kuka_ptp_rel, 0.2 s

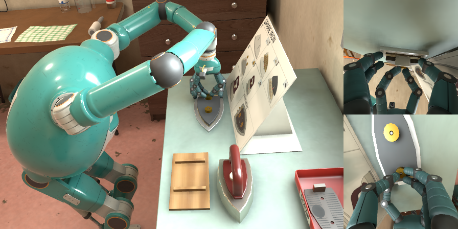R joints 147 41 -96 89 -62 81 85, 496 22 47, 1 1 -100, -98 19 0, 7, tips 0 -11 143, 12 14 145, -12 12 146. L joints 112 79 -77 110 -43 45 39, 491 50 25, -4 -80 -61, 100 0 -6, 76, tips 0 47 145, 12 -45 146, -12 -46 147. Torso joints 321. Base. Camera 495 -1163 830, -10 80 -59, 99 5 -9

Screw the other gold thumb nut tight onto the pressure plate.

R: PTP_REL {A1 2.52, A2 -0.13, A3 -3.70, A4 0.25, A5 2.66, A6 -2.37, A7 22.80}
R: GRIP(0.0)
R: SET_thumb({thumb_x 0.0, thumb_y -1.3, thumb_z 0.6})
R: SET_index({index_x 0.0, index_y 2.4, index_z 1.0})
R: SET_middle({middle_x 0.0, middle_y 2.4, middle_z 1.5})
L: GRIP(73.4)
